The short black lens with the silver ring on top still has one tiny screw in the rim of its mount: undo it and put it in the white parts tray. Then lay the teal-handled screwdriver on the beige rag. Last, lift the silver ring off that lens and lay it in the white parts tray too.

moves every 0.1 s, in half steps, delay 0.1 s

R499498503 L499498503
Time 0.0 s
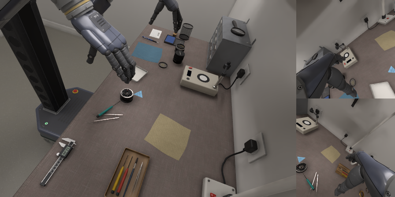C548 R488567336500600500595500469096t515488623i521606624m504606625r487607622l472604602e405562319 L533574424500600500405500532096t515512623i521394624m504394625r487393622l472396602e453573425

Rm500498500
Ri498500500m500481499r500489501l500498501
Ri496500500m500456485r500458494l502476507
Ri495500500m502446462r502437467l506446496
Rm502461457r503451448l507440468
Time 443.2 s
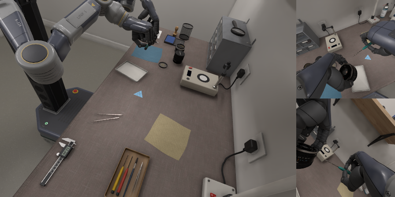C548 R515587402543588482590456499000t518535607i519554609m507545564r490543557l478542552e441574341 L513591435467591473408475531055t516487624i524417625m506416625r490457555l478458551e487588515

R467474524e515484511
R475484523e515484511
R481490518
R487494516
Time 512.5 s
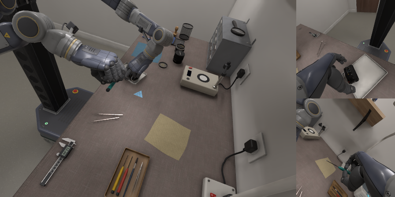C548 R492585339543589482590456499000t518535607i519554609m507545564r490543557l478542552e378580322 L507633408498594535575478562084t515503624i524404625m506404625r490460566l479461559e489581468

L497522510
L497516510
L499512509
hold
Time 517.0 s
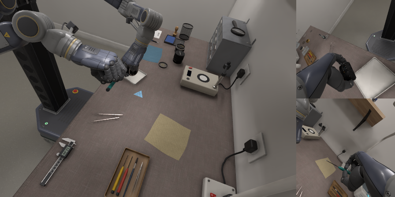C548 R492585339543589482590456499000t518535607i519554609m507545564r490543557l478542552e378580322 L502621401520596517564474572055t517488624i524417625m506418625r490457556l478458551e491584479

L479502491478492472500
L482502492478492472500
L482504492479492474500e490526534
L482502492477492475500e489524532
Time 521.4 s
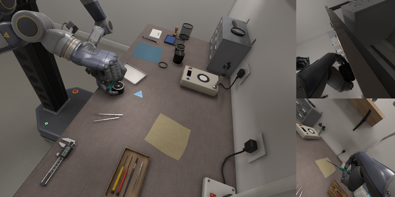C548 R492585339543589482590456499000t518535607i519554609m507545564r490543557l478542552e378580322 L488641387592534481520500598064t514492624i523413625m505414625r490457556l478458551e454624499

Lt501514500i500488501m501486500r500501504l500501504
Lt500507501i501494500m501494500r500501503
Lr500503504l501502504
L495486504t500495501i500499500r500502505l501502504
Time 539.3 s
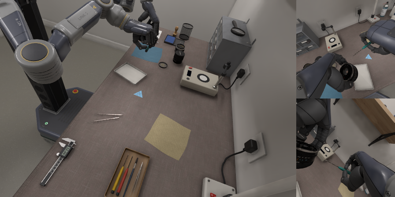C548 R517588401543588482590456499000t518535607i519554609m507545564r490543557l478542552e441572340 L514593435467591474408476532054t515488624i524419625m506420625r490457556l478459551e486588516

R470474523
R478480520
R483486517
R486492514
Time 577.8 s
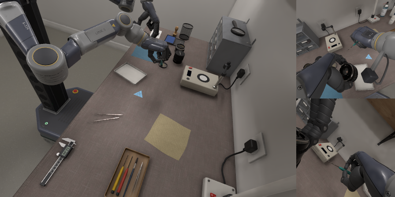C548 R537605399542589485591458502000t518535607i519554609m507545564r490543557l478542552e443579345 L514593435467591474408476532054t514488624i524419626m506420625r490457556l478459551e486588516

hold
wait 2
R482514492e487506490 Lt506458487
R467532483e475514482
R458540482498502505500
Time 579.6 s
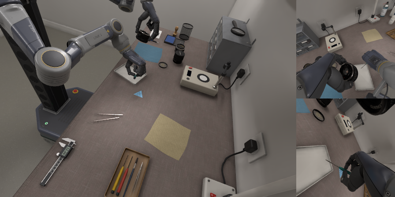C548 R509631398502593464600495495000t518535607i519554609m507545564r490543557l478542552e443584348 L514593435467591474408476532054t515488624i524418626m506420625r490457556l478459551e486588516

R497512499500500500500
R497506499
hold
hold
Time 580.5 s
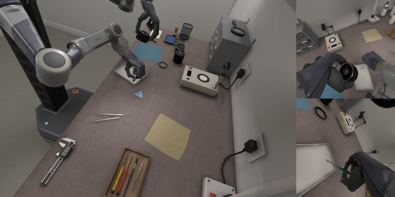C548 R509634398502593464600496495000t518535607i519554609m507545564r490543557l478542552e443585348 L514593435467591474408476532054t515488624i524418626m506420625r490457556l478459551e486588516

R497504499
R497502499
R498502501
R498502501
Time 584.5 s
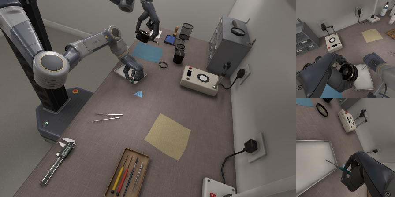C548 R507636396502593464600496495000t518535607i519554609m507545564r490543557l478542552e441587347 L514593435467591474408476532054t515488624i524418626m506420625r490457556l478459551e486588516

R496484495
R497488497
hold
hold
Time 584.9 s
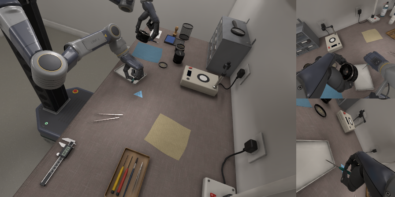C548 R507634396502593465600496495000t518535607i519554609m507545564r490543557l478542552e441586346 L514593435467591474408476532054t515488624i524418626m506420625r490457556l478459551e486588516

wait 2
R499504503
R498508505
R499508507
R499508507
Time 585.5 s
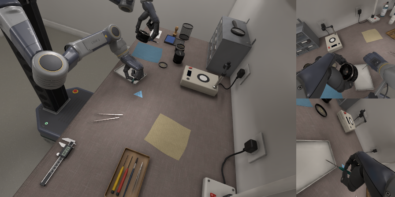C548 R507636397502593465600496494000t518535607i519554609m507545564r490543557l478542552e441587347 L514593435467591474408476532054t515488624i524418626m506420625r490457556l478459551e486588516

R498506505
hold
R498502501
R498502501
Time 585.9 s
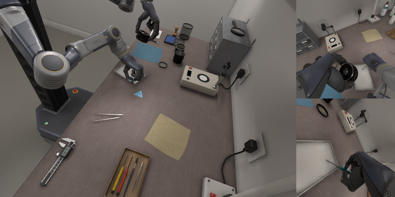C548 R507637397502593464600496495000t518535607i519554609m507545564r490543557l478542552e441587347 L514593435467591474408476532054t515488624i524418626m506420625r490457556l478459551e486588516

R498502501
hold
hold
hold
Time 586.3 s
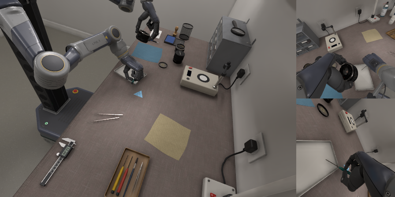C548 R507637397502593465600496495000t518535607i519554609m507545564r490543557l478542552e441587348 L514593435467591474408476532054t515488624i524418626m506420625r490457556l478459551e486588516

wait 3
R498500501
R498502501
R497502499
hold
R497500497
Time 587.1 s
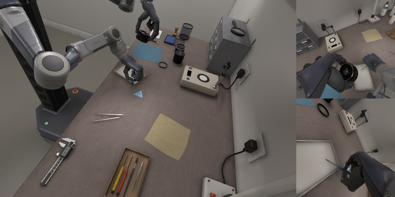C548 R507638397502593464600496495000t518535607i519554609m507545564r490543557l478542552e441588348 L514593435467591474408476532054t515488624i524418626m506420625r490457556l478459551e486588516

R497500497
R499500496
R498500494
Re501492497
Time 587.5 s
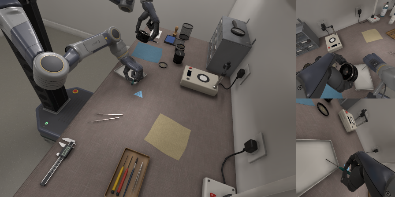C548 R507638397502593465600496495000t518535607i519554609m507545564r490543557l478542552e440588347 L514593435467591474408476532054t515488624i524418626m506420625r490457556l478459551e486588516

R496498495
R498498494
R498498494
hold
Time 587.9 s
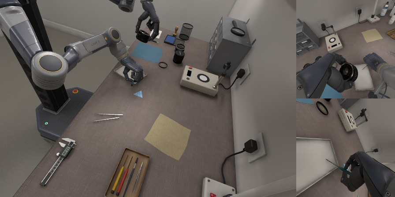C548 R507638396502593465600496495000t518535607i519554609m507545564r490543557l478542552e440587346 L514593435467591474408476532054t515488624i524418626m506420625r490457556l478459551e486588516

hold
hold
hold
hold
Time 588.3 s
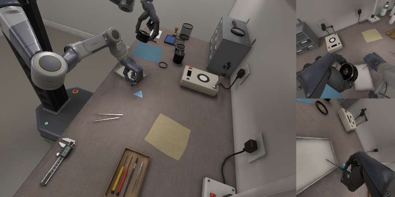C548 R507638395502593465600496495000t518535607i519554609m507545564r490543557l478542552e440587346 L514593435467591474408476532054t515488624i524418626m506420625r490457556l478459551e486588516

R498496501
R498492501
R497486499
R497478497
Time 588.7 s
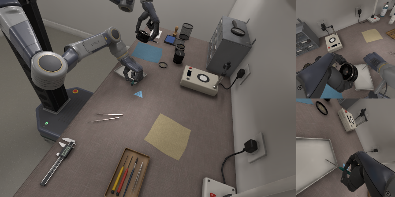C548 R507637395502593465600496495000t518535607i519554609m507545564r490543557l478542552e440586346 L514593435467591474408476532054t515488624i524418626m506420625r490457556l478459551e486588516

R494464490
R489450478
R485438463e482472466
R482430449502498495500e467470455
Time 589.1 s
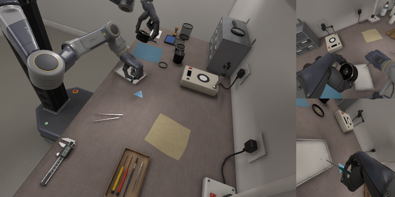C548 R506628392502593465600495495000t518535607i519554609m507545564r490543557l478542552e438582341 L514593435467591474408476532054t515488624i524418626m506420625r490457556l478459551e486588516

R478434434504498490500e442476441
R474444424507496486500e419486438 L496498495502500499500
R474454418509494484500e401494441 L492506475504508494500
R473458416508494482500e389498448 L487514451504518488500
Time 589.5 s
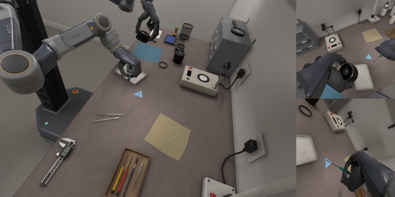C548 R502615377511594469599487497000t518535607i519554609m507545564r490543557l478542552e421579328 L513594434468591475408476532054t515488624i524418626m506420625r490457556l478459551e487588515

R473458416508494482500e384500458 L483520436504524483500
R473458416510496481500e383502471 L480524428505528481500
R475458415509496479500e383502482 L479524426507530480500
R475458417509494479500e385500492 L480524428505528481500
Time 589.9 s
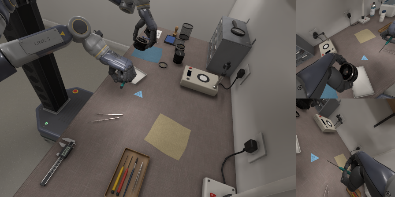C548 R497606359526593476596473499000t518535607i519554609m507545564r490543557l478542552e395579321 L510599420475596485414486549054t515488624i524418626m506420625r490457556l478459551e490587506

R475460422508494482500e401494501 L480524428506528483500
R477464432507496484500e418490505 L480524428506528483500
R482472445506496487500 L480524428505528481500
R488478460504498490500 L480528428505528481500
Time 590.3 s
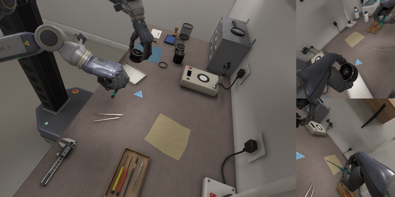C548 R493598342539590482592461501000t518535607i519554609m507545564r490543557l478542552e376577321 L507605404487599495425493566054t515488624i524418626m506420625r490457556l478459551e492585495

R494488479 L479532426504528483500e503492447
R496496495 L478538425502526484500e500494446
L479552431502516488500
L478562440500508494500
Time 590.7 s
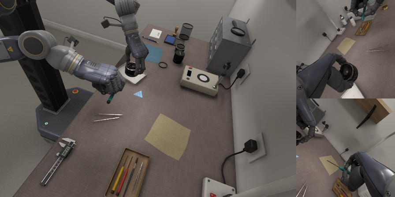C548 R492596338542589484591458501000t518535607i519554609m507545564r490543557l478542552e373577322 L503613387499600500440499580054t515488624i524418626m506420625r490457556l478459551e491585482

L481568452
L484570465500500500500
L491562482e486520486
L495550493e490516497
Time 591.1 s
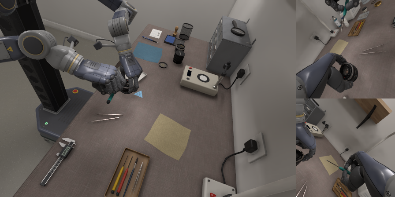C548 R492596338542589484591458501000t518535607i519554609m507545564r490543557l478542552e373576322 L499629377500600501442499581054t515488624i524418626m506420625r490457556l478459551e488590476

L497536499
L498528501
L499520503
L499514503
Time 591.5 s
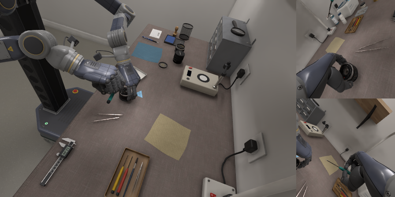C548 R492596338542589484591458501000t518535607i519554609m507545564r490543557l478542552e373576322 L499637376500600501441499581054t515488624i524418626m506420625r490457556l478459551e486593476

L499506503
hold
hold
hold
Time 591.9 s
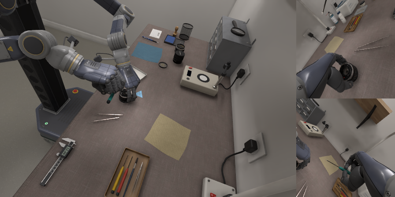C548 R492596338542589484591458501000t518535607i519554609m507545564r490543557l478542552e373576322 L499639376500600501441499581054t515488624i524418626m506420625r490457556l478459551e486594476

hold
R500498504 L500498504
R500498506
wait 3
R519512499506504504500
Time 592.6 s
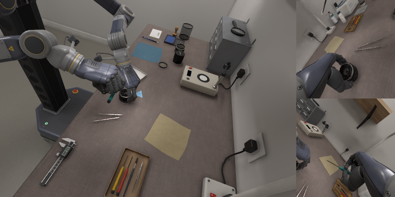C548 R492596338542589484591458501000t518535607i519554609m507545564r490543557l478542552e373577322 L499639376500600501441499581054t515488624i524418626m506420625r490457556l478459551e486594476

R542528496512510508500
R562540493516516513500 L501498502
R572546491517518515500e593504495
R574548492517520515500e595500501
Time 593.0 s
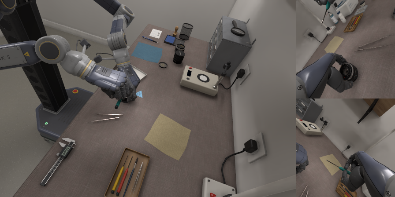C548 R502603337534594490593465489000t518535607i519554609m507545564r490543557l478542552e389579320 L499639376500600501441499581054t515488624i524418626m506420625r490457556l478459551e486594476

R576550491517520515500e595500507
R576550491519520516500
R575550489519520516500
R575550489519520514500
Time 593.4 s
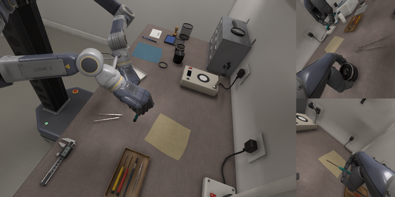C548 R519615335521598500594480471000t518535607i519554609m507545564r490543557l478542552e410579324 L499639376500600501441499581054t515488624i524418626m506420625r490457556l478459551e486594476

R575552489519520514500
R574554490516520513500
R567558490513516512500e584496548
R550560491509510507500
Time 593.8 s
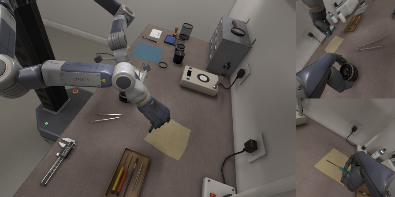C548 R535628333510599511590496457000t518535607i519554609m507545564r490543557l478542552e429579333 L500639376500600501441499581054t515488624i524418626m506420625r490457556l478459551e486594476

R531560492503506503500
R517552495
R508542499
R502530499
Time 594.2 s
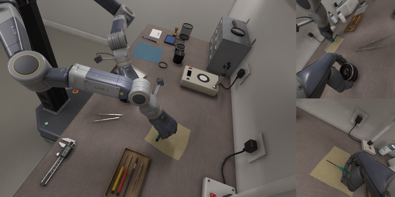C548 R542640331507599514588500453000t518535607i519554609m507545564r490543557l478542552e436582339 L499639376500600501441499581054t515488624i524418626m506420625r490457556l478459551e486594476

R500524500
R501518502
R499512503
hold
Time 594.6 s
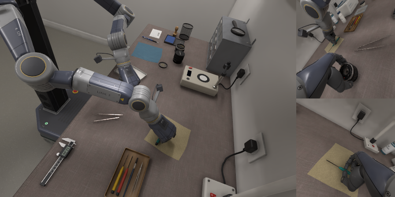C548 R542646331508599514588500453000t518535607i519554609m507545564r490543557l478542552e437584341 L499639376500600501441499581054t515488624i524418626m506420625r490457556l478459551e486594476

R496500501
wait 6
R497496503
hold
hold
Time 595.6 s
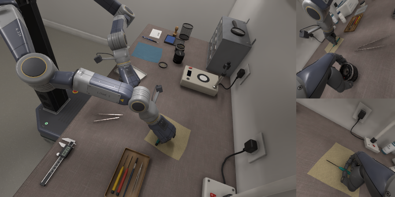C548 R542646331508599514588500453000t518535607i519554609m507545564r490543557l478542552e436585341 L499639376500600501441499581054t515488624i524418626m506420625r490457556l478459551e486594476

R500496506
R502496510
R502498510
R501500508
R500500506
